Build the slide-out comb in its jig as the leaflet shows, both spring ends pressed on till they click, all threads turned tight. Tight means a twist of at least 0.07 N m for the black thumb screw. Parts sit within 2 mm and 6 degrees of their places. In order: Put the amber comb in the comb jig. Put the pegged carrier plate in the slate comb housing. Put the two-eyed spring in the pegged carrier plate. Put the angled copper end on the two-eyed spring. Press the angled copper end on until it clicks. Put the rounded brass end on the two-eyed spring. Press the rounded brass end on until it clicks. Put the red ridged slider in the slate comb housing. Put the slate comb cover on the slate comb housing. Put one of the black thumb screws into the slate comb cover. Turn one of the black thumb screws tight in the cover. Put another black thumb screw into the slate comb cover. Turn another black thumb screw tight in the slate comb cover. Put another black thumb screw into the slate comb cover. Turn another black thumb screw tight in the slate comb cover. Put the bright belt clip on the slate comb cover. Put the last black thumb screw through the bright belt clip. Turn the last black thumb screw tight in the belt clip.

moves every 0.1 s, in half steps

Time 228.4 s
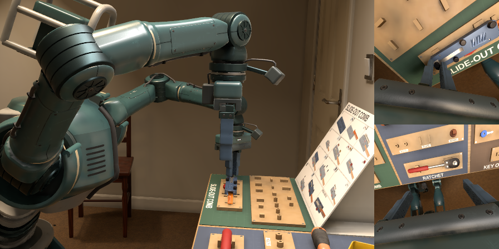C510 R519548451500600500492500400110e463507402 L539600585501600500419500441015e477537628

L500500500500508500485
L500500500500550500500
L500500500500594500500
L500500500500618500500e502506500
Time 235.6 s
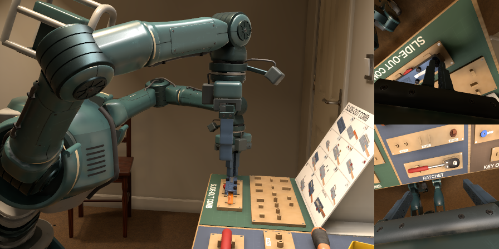C510 R519548451500600500492500400110e463507402 L539600585500600500588500547009e477541629

L502500500500624500500
L500500500500624500500
L502500500500624498500e500500500
L502500500500626498500
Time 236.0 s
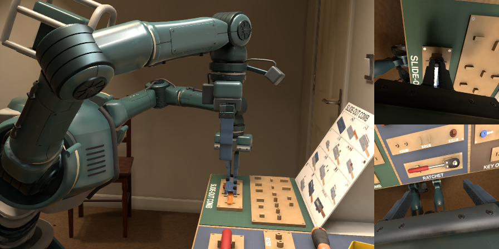C510 R519548451500600500492500400110e463507402 L539600585500600500596500472009e477542630

L502500500500624500500
L500500500500626500500
L500500500500624498500e498500501
L500500500500626500500
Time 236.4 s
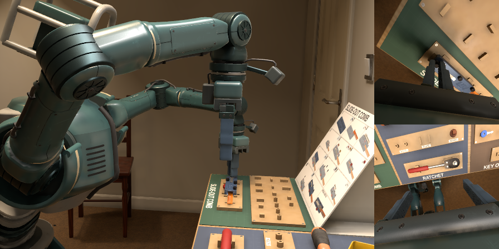C510 R519548451500600500492500400110e463507402 L539600585501600500529500404010e477543630

L500500500500626500500
L500500500500618500500
L498500501500576500500
hold
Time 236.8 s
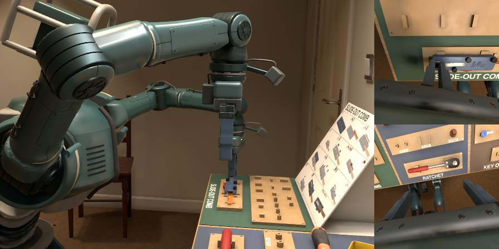C510 R519548450500600500492500400110e463507402 L539600584501600500463500407009e477544630

L500500502
hold
L500500502500500500510
L500500502500500500509
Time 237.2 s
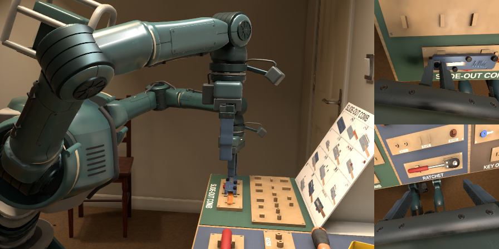C510 R519548451500600500492500400110e463507402 L539600584501600500463500407014e477545630

hold
hold
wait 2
L500486500500500500532
L496470499e496484499
